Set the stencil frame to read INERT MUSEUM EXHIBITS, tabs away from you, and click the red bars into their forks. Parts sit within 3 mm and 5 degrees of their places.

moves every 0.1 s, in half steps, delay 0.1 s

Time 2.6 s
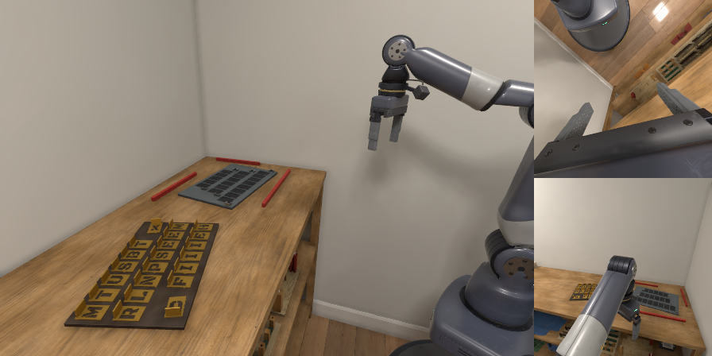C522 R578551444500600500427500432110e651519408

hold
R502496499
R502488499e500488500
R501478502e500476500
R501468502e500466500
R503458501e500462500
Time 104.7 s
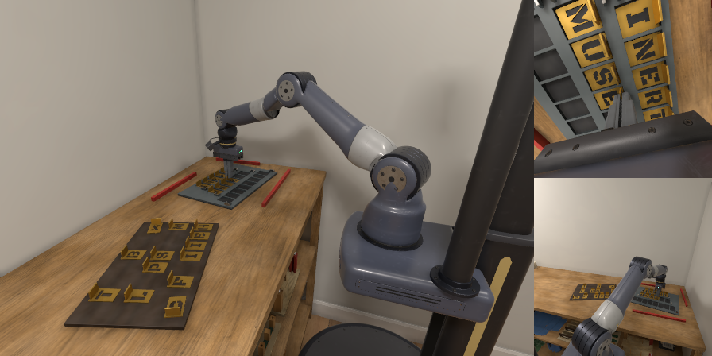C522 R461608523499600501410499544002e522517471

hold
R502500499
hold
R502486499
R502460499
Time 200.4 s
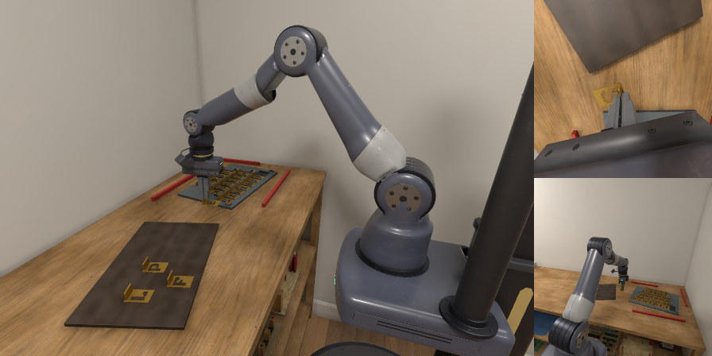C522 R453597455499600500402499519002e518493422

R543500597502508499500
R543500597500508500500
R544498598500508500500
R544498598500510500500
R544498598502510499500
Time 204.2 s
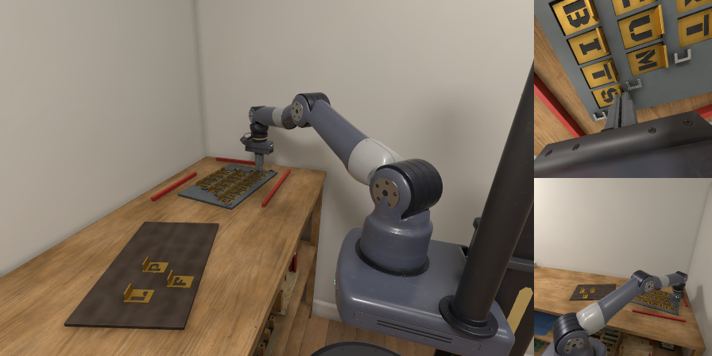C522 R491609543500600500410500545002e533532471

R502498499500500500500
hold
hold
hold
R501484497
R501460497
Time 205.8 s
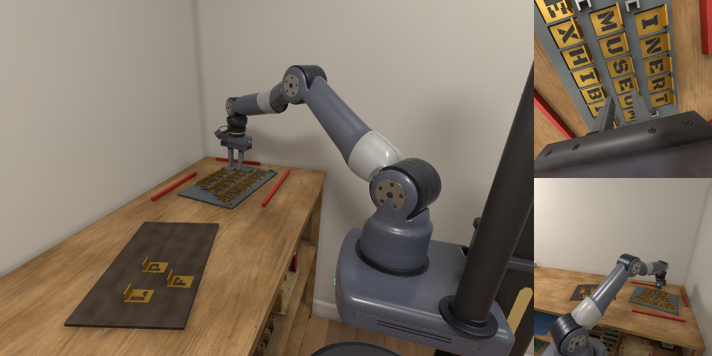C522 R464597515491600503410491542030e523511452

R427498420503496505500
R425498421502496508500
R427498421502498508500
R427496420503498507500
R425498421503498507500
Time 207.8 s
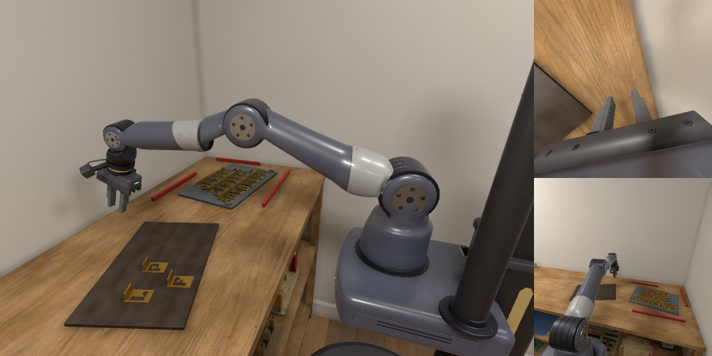C522 R390599437470595510411468533030e490531414

R503500501501500502500
hold
hold
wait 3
R504498503
hold
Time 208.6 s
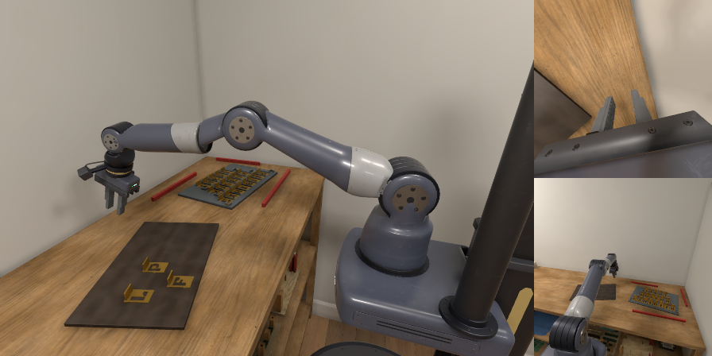C522 R390599437469595511411467533030e490531414

hold
hold
B500496500
B500487500
B500473500
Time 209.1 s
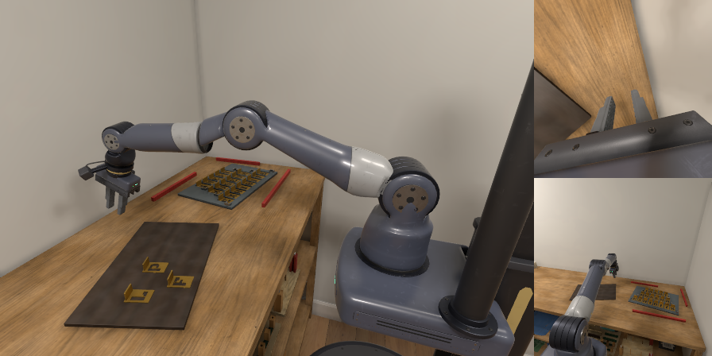C522 R390599439469595511411467533030e491530416

B501459500
B501449500
B501442500
R503498501 B501440500
B501440499
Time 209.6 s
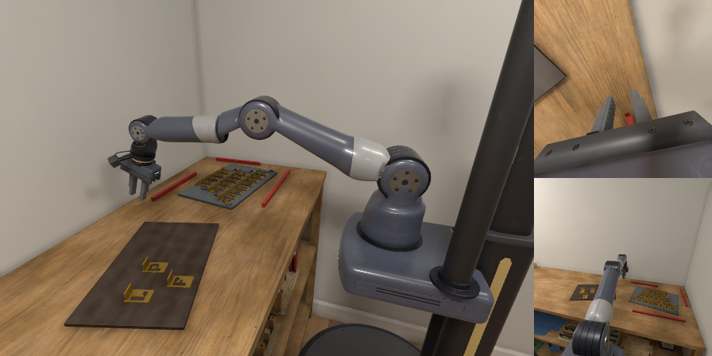C522 R398599462469595511411467533030e497530436

B501445499
B501452500
B501463500
B500476500
hold
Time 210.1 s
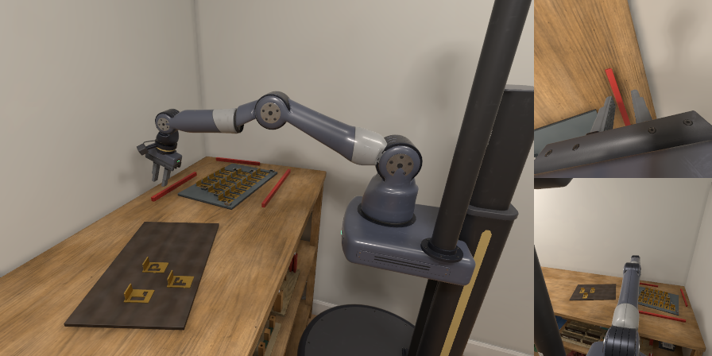C522 R406599488469595510411468533030e505531463

R502498495500500500500
hold
R503498501
hold
hold
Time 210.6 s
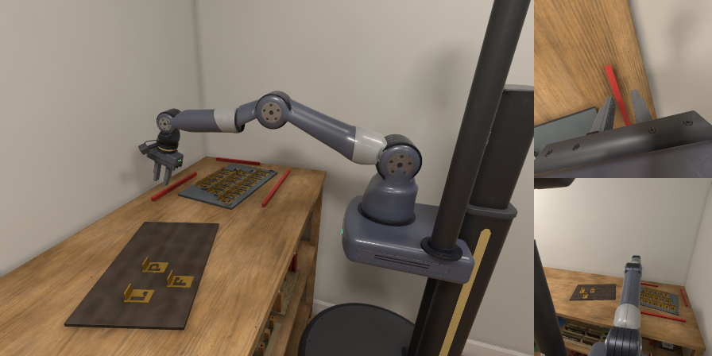C522 R406599488469595510411468533030e506530465

hold
R517504527500500500490
R532512553
R537520569
R531528565
R519532553
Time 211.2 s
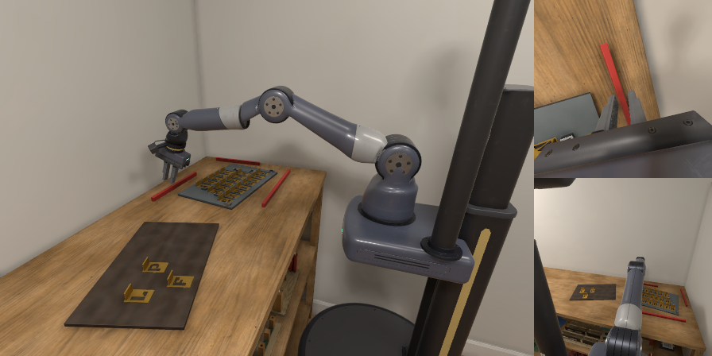C522 R411602497469595510411468533020e509527469

R506532537
R499528521
R497520508501502502480
R499508503
R500502500500500500500
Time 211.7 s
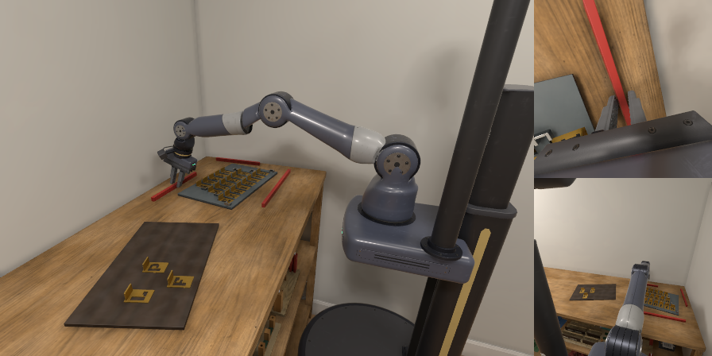C522 R412610506469595511412467534020e508532474

hold
hold
hold
hold
R502470499
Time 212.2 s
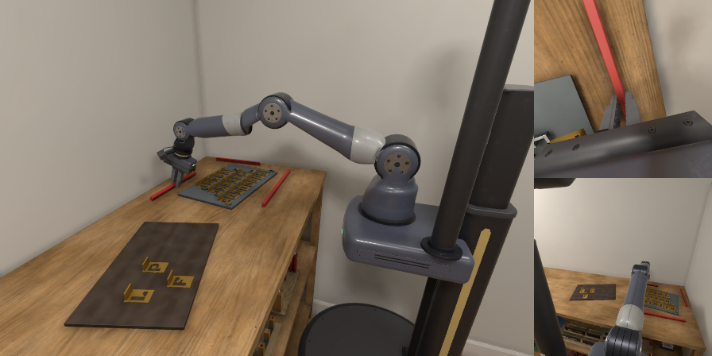C522 R412610506469595511412467534011e508533474

R504442500
R521432501499500498500
R544448504497502495500
R570464509495504489500
R594480511493504486500
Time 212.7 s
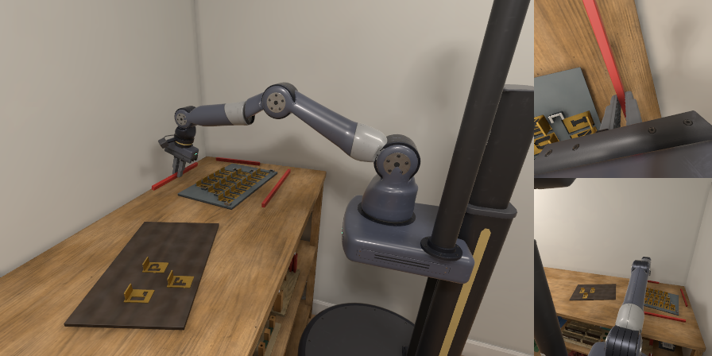C522 R418598507472595510411470535011e514519474

R604494513492504484500
R605498512492506484500
R603500511495506485500
R603498511495504485500
R603500511492504484500
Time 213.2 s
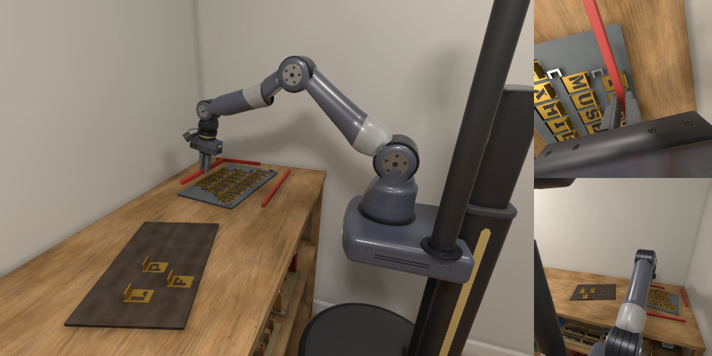C522 R442597510484599505410483540011e524505476

R601506512492504484500
R589512511495504485500
R572516508497504488500
R549520505497502493500
R529520504
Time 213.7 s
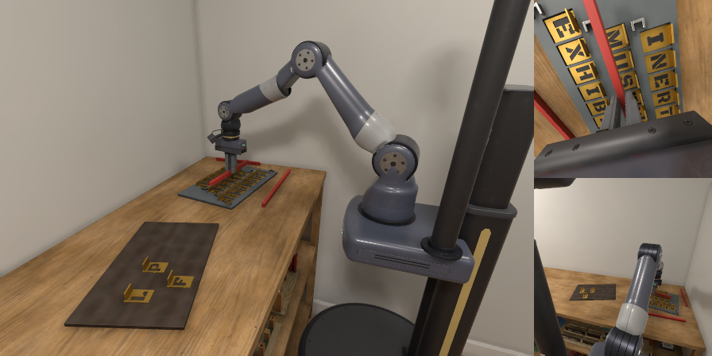C522 R466599513497600500410498544011e533497478

R513512500499500498500
hold
hold
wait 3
R501500497
hold
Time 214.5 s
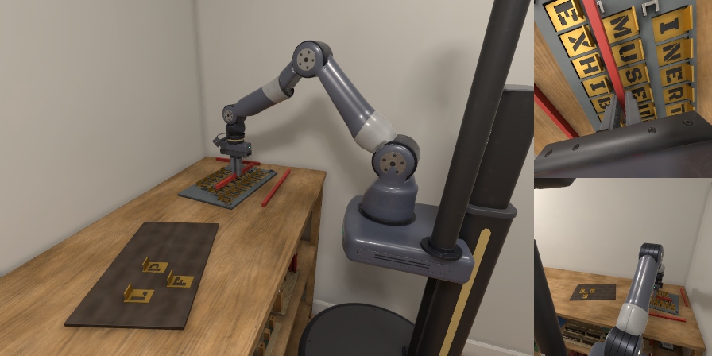C522 R470602513499600499410500544011e533497479

hold
hold
R501512502506500513500
R500526504513500523500
R502524504511500519500
R503512501
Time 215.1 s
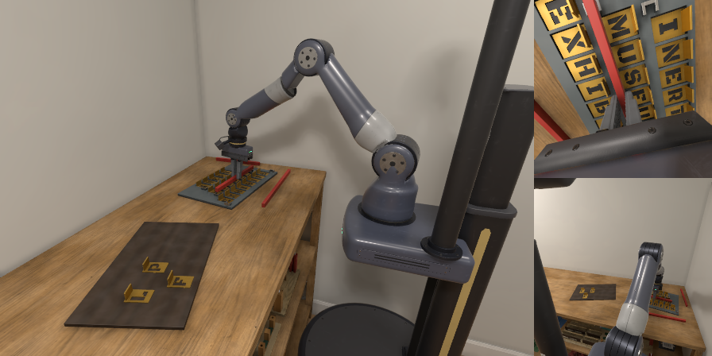C522 R470606513491600504411490544011e534496478

R501508497
R499510494
R503510492
R506512493498500496500
R505512496492500484500
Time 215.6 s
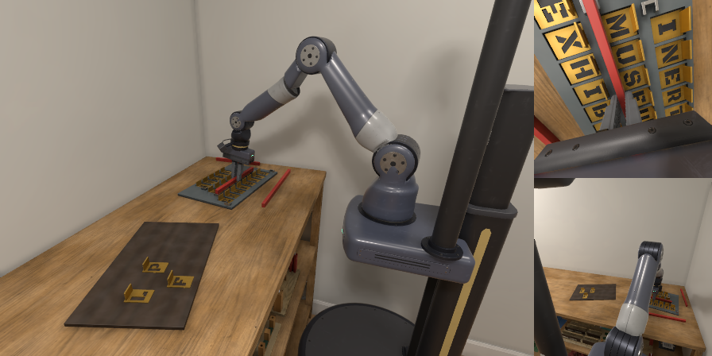C522 R470607513487599506411485543011e535495478

R502504499486500476500
R502502499490500483500
hold
R502500499499500498500
R502500499
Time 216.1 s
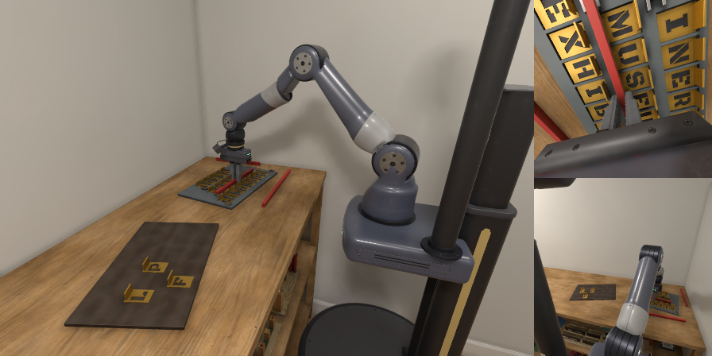C522 R470608513499600500410499544011e531500480

hold
R502506499
R502512499
R502518499
R502524499
R502528499
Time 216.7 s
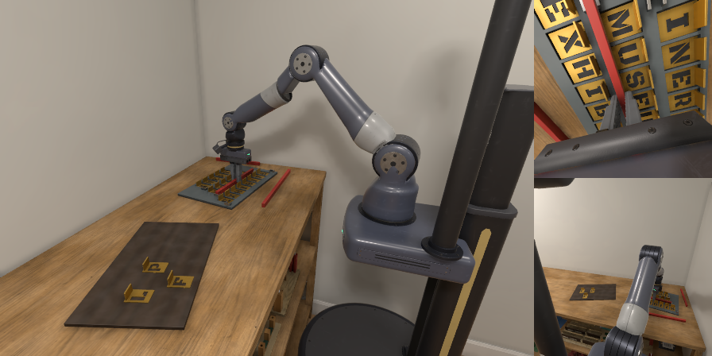C522 R470608513499600500410500544011e531500480

R502534499
hold
hold
hold
R502522499
R502510499
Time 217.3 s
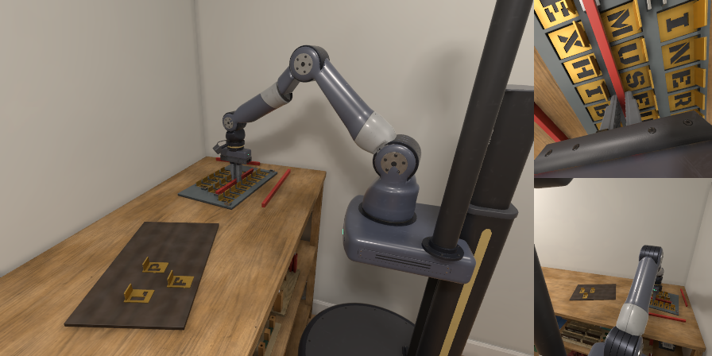C522 R470608513499600500410499544011e530500480

R502500499
R502492499
hold
hold
R502492499499500498510
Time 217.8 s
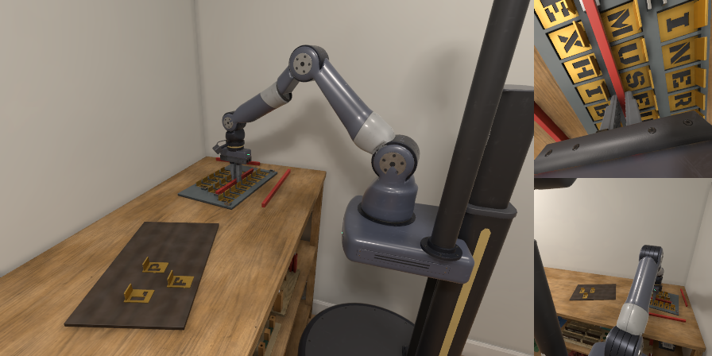C522 R470608513500600500410500544011e531500480

R502492499499500498507
hold
hold
R502496499
R502476499
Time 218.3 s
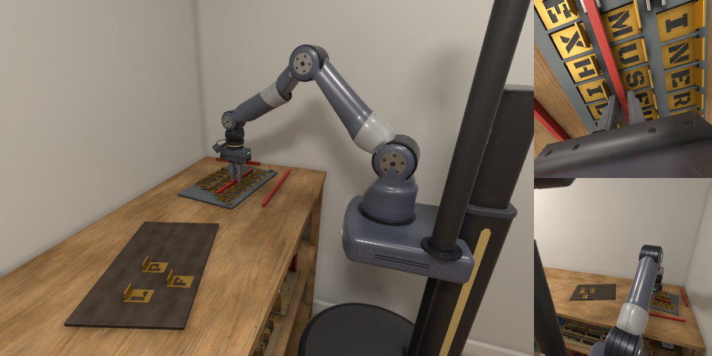C522 R470607513501600499410501544018e531500480

R503456501500498500512
R503452507500492500500
R503458516501486497500
R507474528504476494500
R509486538505468491500
